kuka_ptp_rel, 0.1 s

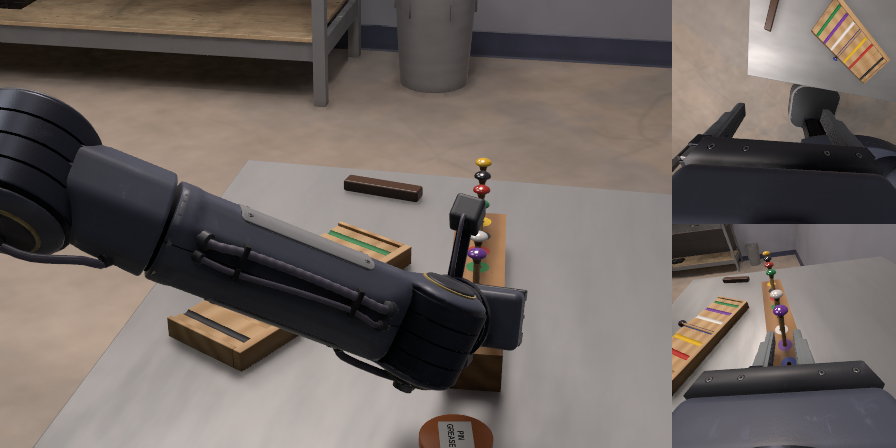R joints 6 86 11 34 41 62 71, 702 17 71, 14 90 -40, 99 -15 0, 25. L joints 4 6 -3 95 -20 77 -3, 400 335 310, 0 0 -100, 0 -100 0, 110. Torso joints 538. Camera 705 -888 607, -13 88 -45, 99 14 -1

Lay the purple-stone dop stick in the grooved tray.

R: PTP_REL {A1 -0.06, A2 0.00, A3 0.00, A4 -0.04, A5 0.00, A6 -0.01, A7 0.07}
